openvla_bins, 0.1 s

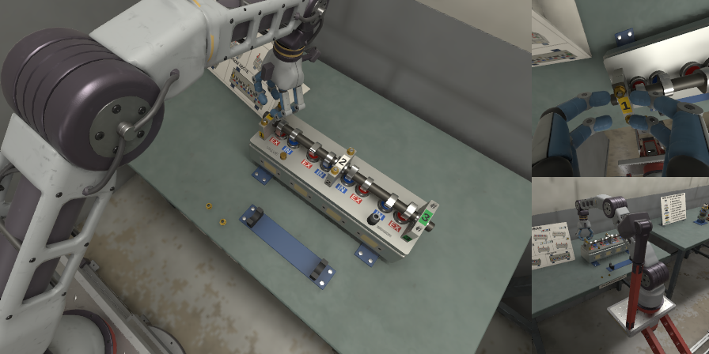R 20 -166 712, -14 51 85, 57 74 -35, 23, tips 19 -19 130, 18 20 131, -18 20 130, -18 -19 130. Base. Camera 1639, -1 -42 -91

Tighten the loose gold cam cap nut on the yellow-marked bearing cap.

130 130 127 128 109 88 46 128 128 128 128 128 128 128 128 128 128 128 128 128 128 128
